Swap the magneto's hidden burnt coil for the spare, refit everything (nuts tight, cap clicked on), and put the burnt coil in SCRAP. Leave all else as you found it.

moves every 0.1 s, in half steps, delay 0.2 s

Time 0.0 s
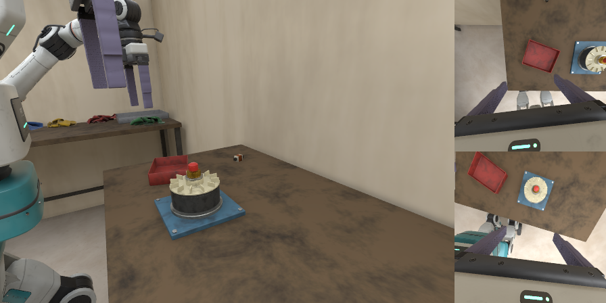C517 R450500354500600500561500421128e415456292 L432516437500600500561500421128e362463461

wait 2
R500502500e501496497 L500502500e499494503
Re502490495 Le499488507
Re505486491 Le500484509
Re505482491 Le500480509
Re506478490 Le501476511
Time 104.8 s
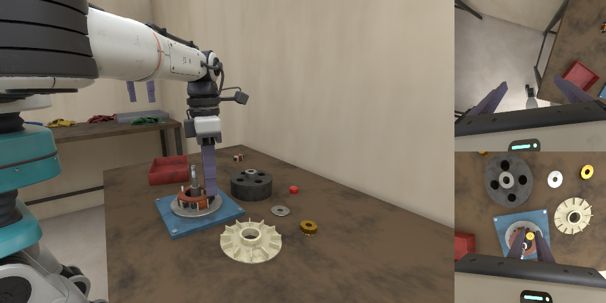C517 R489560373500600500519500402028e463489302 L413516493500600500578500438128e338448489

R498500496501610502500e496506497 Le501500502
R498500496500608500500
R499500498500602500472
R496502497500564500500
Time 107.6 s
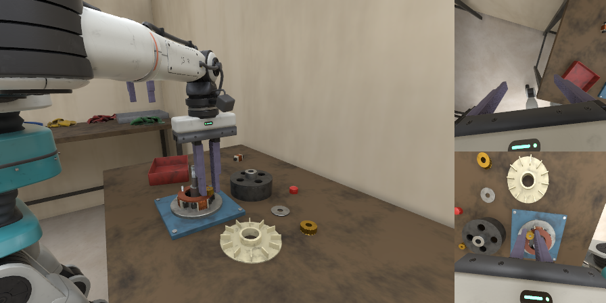C517 R488560372500600500412500452021e462489301 L413516492500600500578500438128e338449490

R502500504500390500500
R502500504500390500500e501506502 Le498500501
R500500504500390500500
R500500504500390500500
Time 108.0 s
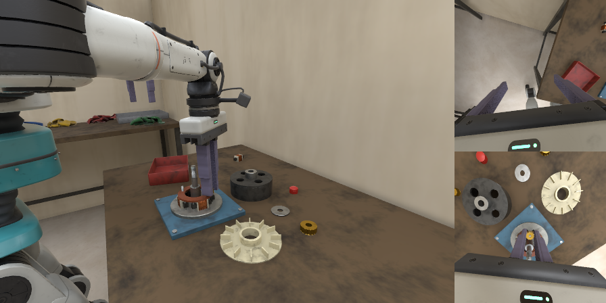C517 R489560372500600500474500404021e463489302 L413516493500600500578500438128e338449490

R499500503500398500510
R499500503500436500507
R500500500500486500500
R500500500500544500500
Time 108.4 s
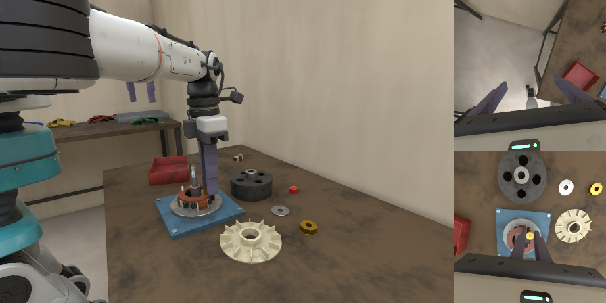C517 R489560373500600500548500412021e463490302 L413516493500600500578500438128e338449490

R501500497500588500500
R500500496500606500500
R500500496500610500500
R500500496500610500500e498504496
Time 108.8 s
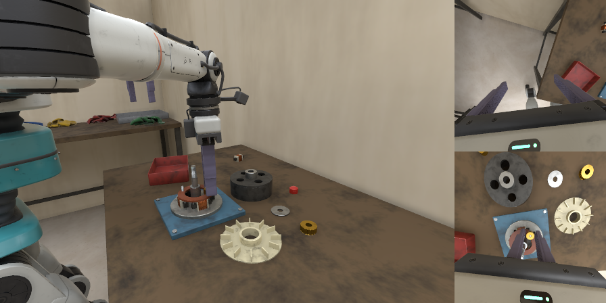C517 R489560373500600500509500400028e463489302 L413516493500600500578500438128e338449490

R498500496500608500500 Le500492496
R498500496500608500500e497502495
R498500496500602500472
R497500499500564500500
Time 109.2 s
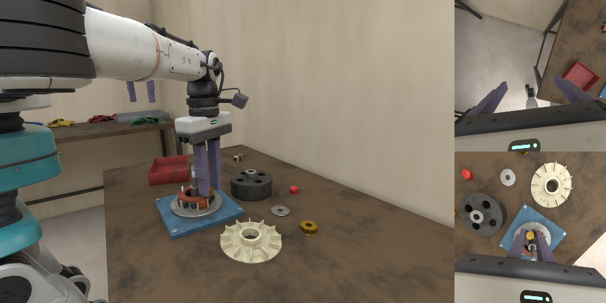C517 R489560372500600500433500426028e463489302 L413516492500600500578500438128e338448489

R498500501500524500500
hold
hold
hold
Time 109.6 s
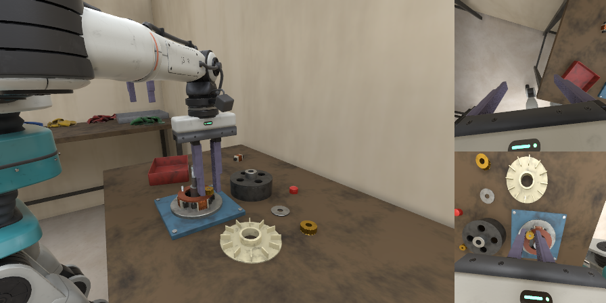C517 R488560372500600500409500458021e462489301 L413516492500600500578500438128e338448489

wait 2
R503500501500454500500
R504500503500406500500
R504500503500390500500
R502500504500390500500
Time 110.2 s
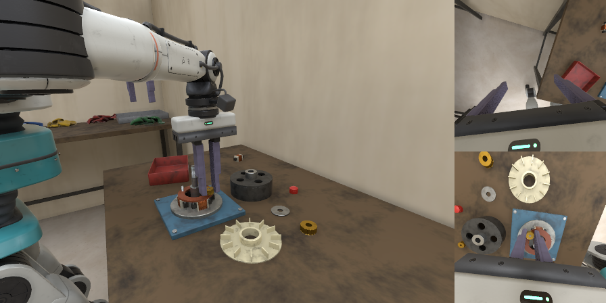C517 R488560372500600500416500445020e462489301 L413516492500600500578500438128e338448489

R502500504500390500500
R500500504500390500500e501506502 Le501500502
R500500504500390500500
R500500504500398500510
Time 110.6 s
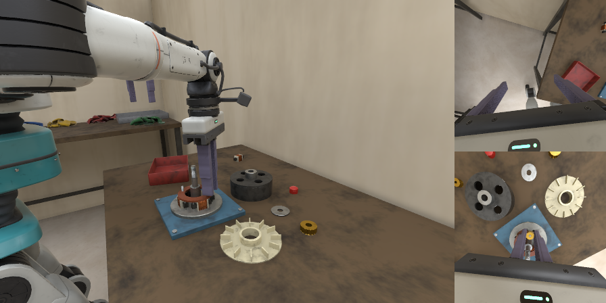C517 R489560372500600500484500401020e463489302 L413516492500600500578500438128e338448489

R499500503500438500508
R500500500500488500500
R502500499500544500500
R501500497500588500500
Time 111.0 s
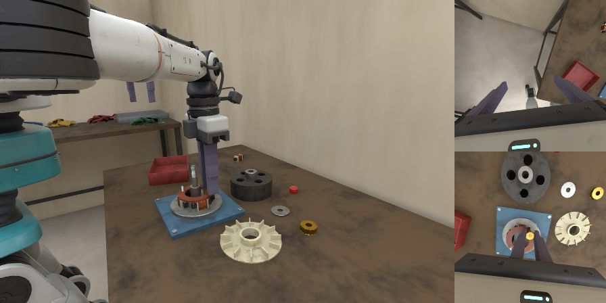C517 R489560373500600500550500413020e463490302 L413516492500600500578500438128e338448489

R500500496500606500500
R500500496500608500500
R498500496500608500500
R498500496500608500500e496506496 Le498500501
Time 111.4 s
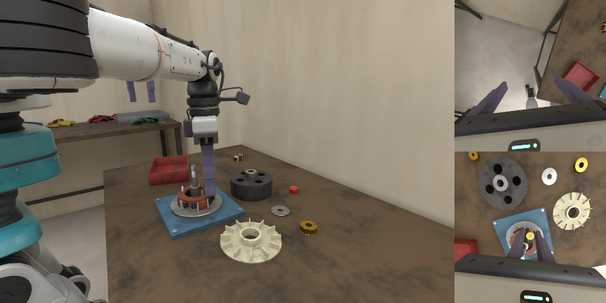C517 R489560372500600500499500400028e463489302 L413516493500600500578500438128e338448489

R498500496500610500500
R499500498502602499472
R497500499500564500500
R498500501500516500500
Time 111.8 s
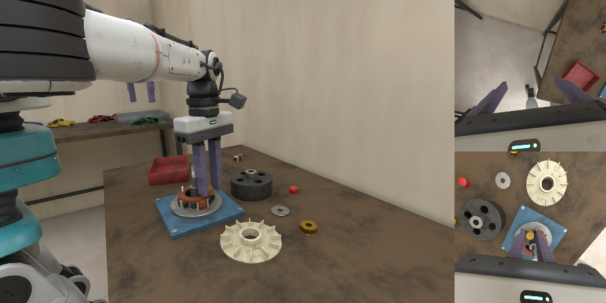C517 R489560372500600500426500433028e463490302 L413516492500600500578500438128e338448489

R501500502500458500500
R503500501500412500500
R504500503500394500500
R504500503500390500500
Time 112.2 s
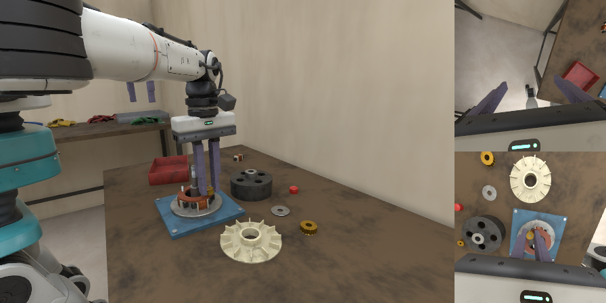C517 R488560372500600500417500445020e462490301 L413516493500600500578500438128e338448489

R502500504500390500500
R502500504500390500500
R500500504500390500500e505504502
R500500504500398500510
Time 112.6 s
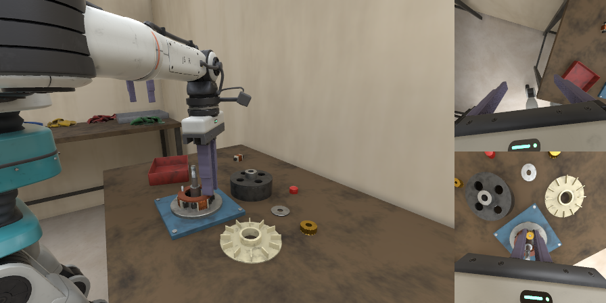C517 R489560372500600500484500401020e463489302 L413516492500600500578500438128e338448489

R501500502500436500509
R500500500500486500500
R502500499500544500500
R501500497500588500500
